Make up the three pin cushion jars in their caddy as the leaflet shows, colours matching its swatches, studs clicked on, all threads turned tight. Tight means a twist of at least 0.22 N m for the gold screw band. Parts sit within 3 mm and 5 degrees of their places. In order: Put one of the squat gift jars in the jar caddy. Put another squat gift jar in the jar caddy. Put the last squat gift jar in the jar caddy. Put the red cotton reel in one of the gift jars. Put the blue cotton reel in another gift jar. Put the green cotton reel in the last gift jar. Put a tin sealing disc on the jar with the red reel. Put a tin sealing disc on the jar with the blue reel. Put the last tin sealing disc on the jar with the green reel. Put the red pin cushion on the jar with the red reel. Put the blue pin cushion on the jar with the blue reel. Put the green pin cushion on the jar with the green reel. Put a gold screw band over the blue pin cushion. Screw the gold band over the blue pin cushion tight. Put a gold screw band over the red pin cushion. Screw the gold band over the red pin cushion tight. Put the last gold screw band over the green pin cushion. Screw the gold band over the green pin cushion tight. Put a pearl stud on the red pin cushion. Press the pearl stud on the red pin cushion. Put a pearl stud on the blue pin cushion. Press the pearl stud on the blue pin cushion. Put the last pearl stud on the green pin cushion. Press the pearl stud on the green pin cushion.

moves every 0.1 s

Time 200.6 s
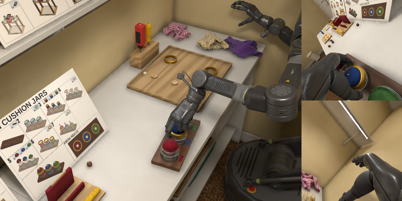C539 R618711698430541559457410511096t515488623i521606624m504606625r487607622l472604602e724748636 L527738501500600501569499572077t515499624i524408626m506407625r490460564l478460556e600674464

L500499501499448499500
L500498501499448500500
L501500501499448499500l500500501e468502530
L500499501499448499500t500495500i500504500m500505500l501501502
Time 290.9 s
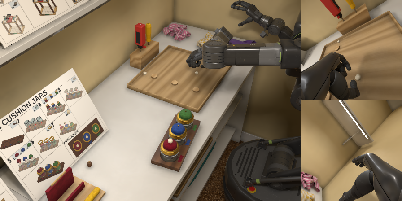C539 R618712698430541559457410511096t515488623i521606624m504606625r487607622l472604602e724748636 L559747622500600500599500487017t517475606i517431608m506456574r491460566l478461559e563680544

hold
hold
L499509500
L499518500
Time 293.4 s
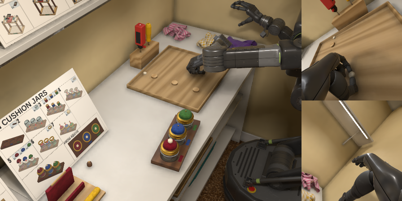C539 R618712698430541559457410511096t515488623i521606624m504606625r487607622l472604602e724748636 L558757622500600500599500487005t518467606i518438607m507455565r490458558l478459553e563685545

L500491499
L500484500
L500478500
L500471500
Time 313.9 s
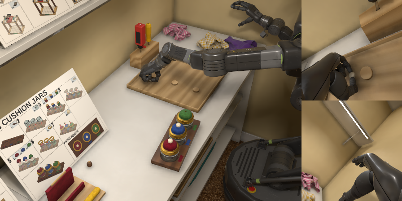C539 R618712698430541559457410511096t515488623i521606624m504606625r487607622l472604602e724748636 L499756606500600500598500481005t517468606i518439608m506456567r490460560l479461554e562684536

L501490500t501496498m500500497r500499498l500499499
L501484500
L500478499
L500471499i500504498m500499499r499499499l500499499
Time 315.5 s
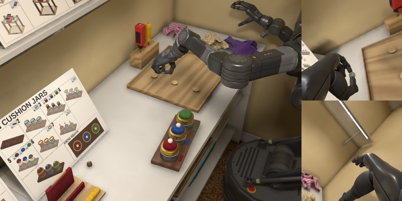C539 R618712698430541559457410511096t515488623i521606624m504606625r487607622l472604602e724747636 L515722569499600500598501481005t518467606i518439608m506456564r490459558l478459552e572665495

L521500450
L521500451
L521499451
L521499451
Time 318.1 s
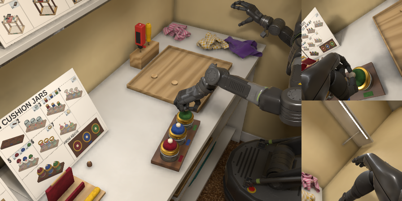C539 R618711698430541559457410511096t515488623i521606624m504606625r487607622l472604602e724748636 L536733522500600500598500481005t518468606i518440608m506456564r490458558l478459552e612673458

L500506502
L500504501
L500502501
hold
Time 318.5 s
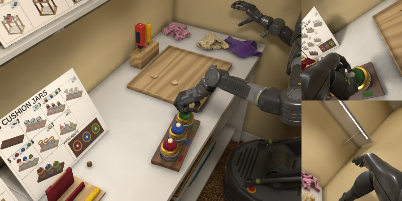C539 R618711698430541559457410511096t515488623i521606624m504606625r487607622l472604602e724747636 L536734522500600500598500481005t518468606i518440607m506456564r490458558l478459552e612673458

hold
Lt500499500i501502499
Lt500500501i500501500
L500501501t500501500i500499500
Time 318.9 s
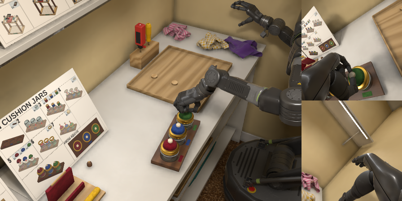C539 R618711698430541559457410511096t515488623i521606624m504606625r487607622l472604602e724748636 L536734522500600500598500481006t518468607i518439608m506456564r490458558l478459552e612673458

Lt500502500i499498500
Lt500503501i500498500
Lt500503500i500497500
Lt500503499i500497499
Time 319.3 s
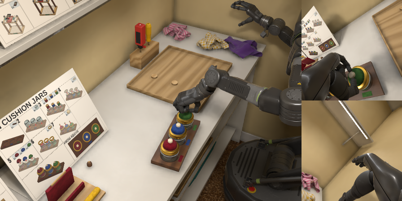C539 R618711698430541559457410511096t515488623i521606624m504606625r487607622l472604602e724748636 L536734522500600500598500481010t518471607i518436608m506456564r490458558l478459552e612673458

Li499497500m500501504r500500502l500500502
Lt499501500m500500506r500500504l500500503
Lm500500506l500501503
L500497501m500500506r500500503l500500503
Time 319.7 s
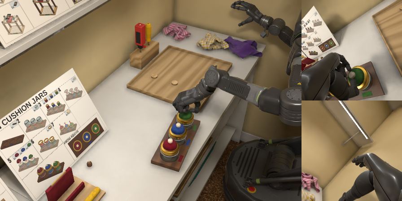C539 R618711698430541559457410511096t515488623i521606624m504606625r487607622l472604602e724748636 L536734522500600500598500481013t517473606i517433608m506456571r490458561l478460556e612673458

L500493501l500500502
L499490502t500495500i500505500m500500503r500502504l501501504
L499492502
L498494502i501505500l501501502
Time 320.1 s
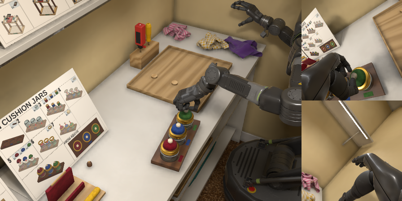C539 R618711698430541559457410511096t515488623i521606624m504606625r487607622l472604602e724748636 L536731522500600500598500481007t517469606i518437608m506456574r490460565l479461560e612673458

L499497501r500500501
Lt500499500
Lt500502499i500502499
Lt500499498i500504498m500500498r500500498l500500498
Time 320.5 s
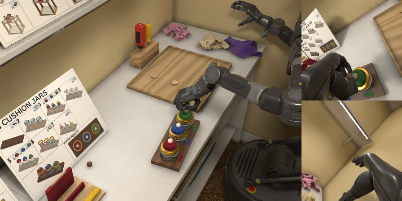C539 R618711698430541559457410511096t515488623i521606624m504606625r487607622l472604602e724748636 L536731522500600500598500481005t517468606i518440607m506456574r490460566l479461560e612673458

Lt500496500i500505500m500501500r500500501l500500499
Lt500496501m500500501r500500501
Lt500497501i500504501m500500501r500500501l500500501
Lt500497500i500505500
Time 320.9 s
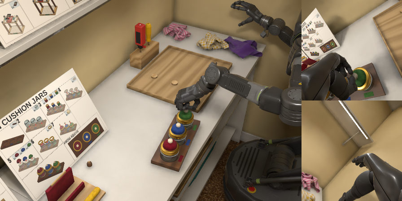C539 R618711698430541559457410511096t515488623i521606624m504606625r487607622l472604602e724748636 L536731522500600500598500481000t517464606i519444608m506457574r490460566l478461559e612673458

hold
Lt500497500i500503500
Lt500497500i500502500l501500500
L499501501t500496500
L499503501t500496500
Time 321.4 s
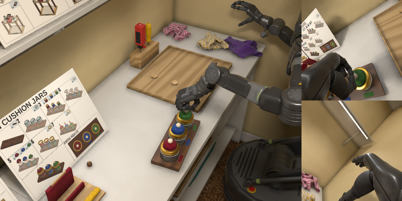C539 R618711698430541559457410511096t515488623i521606624m504606625r487607622l472604602e724748636 L536731522500600500598500481000t517461607i519448609m506457574r490460566l479461560e612673458

L500505502t501499499i501503498
L500506502t501498498m500500497r500500497l500500498
L500507501t501497498i501504498
L500508501m500500497r500500497l500500497
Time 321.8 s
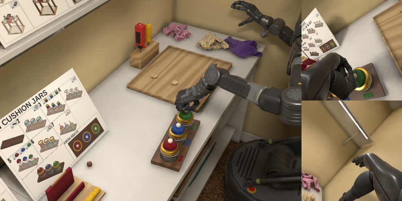C539 R618711698430541559457410511096t515488623i521606624m504606625r487607622l472604602e724747636 L535732522499600501598501481000t517460606i520449607m506457572r490460565l479461558e611673458

L501509501i500504499m500500497r500500497
L501510501m500500497r500500497l501499498
L501510500m500500497r500500497l501499498
L501510500m500500497r500500497l501499498
hold
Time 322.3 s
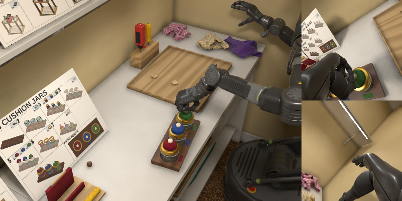C539 R618712698430541559457410511096t515488623i521606624m504606625r487607622l472604602e724748636 L535733522499600501598501481000t517460605i519449606m507456567r490460559l479460554e611673458

Lm500499498r500499498l500499498
hold
L501503500t501497500i500502500r500499500e502503499
L501491500t501501501i500497501m500501503r500500503l501501502e503503499
L501480500t501506501i499492501m500500505l500501504e504502498
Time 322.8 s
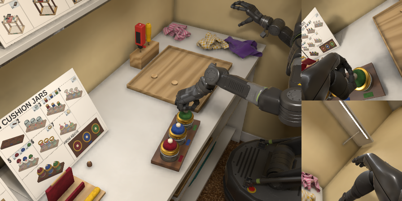C539 R618712698430541559457410511096t515488623i521606624m504606625r487607622l472604602e724748636 L535731522500600500598500481000t518461606i519447607m507456567r490459560l479460554e611674458

L500473501t500507501i499491501m500499505r500501507l500501503e503500499
L498470500t500504501i499495501m499499504
L492463497t500507500i499493500l500500502
L483459493t499511500i498489500m500500502
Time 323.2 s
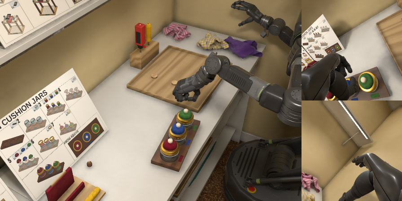C539 R618711698430541559457410511096t515488623i521606624m504606625r487607622l472604602e724748636 L534717520500600500598500481008t518469606i518437608m506455572r490460566l479460557e612674458

L477462490t499515501i498485500l500500502
L472465488t498513502i498486501m500501501
L470468487t499509501m500501501
L473472488m500501501l500501501
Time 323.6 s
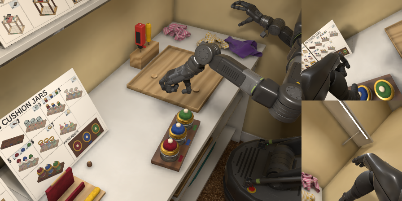C539 R618711698430541559457410511096t515488623i521606624m504606625r487607622l472604602e724748636 L524704515500600500598500481030t516484608i516422609m506456574r490460566l478460558e606672461

L480480491
L488488495
L495495499
hold
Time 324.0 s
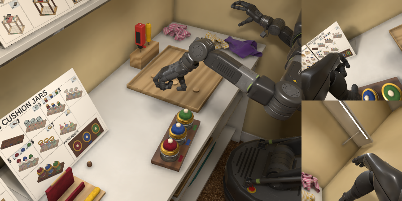C539 R618711698430541559457410511096t515488623i521606624m504606625r487607622l472604602e724748636 L518699512500600500598500481032t516485608i516421609m506456574r490460566l478461559e603671463

hold
hold
hold
hold
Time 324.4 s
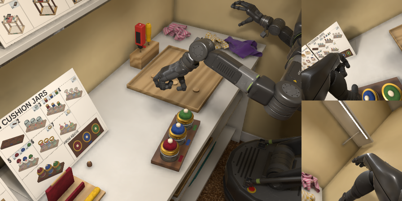C539 R618711698430541559457410511096t515488623i521606624m504606625r487607622l472604602e724748636 L518699512500600500598500481032t516485608i516421609m506456574r490460566l478461559e603671463

hold
hold
hold
hold
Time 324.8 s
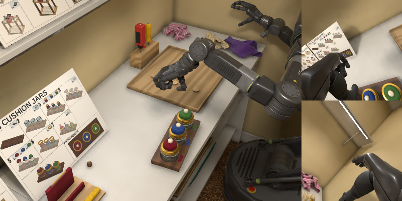C539 R618711698430541559457410511096t515488623i521606624m504606625r487607622l472604602e724748636 L518699512500600500598500481032t516485608i516421609m506456574r490460566l478461559e603671463

done
